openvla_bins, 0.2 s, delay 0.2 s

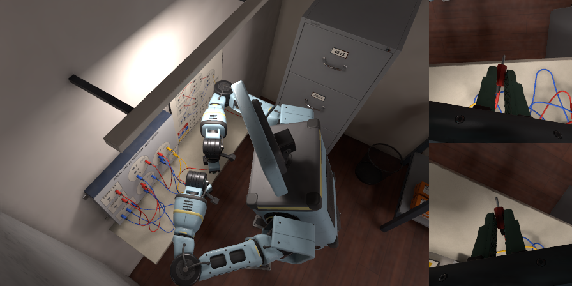R -2 125 1293, 4 53 84, 9 84 -54, 11. L -63 261 1195, 2 58 82, -75 55 -37, 11. Base. Camera 1346, 1 -54 -84

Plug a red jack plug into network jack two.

128 128 128 128 128 128 1 128 128 128 128 128 128 0 129 130 130
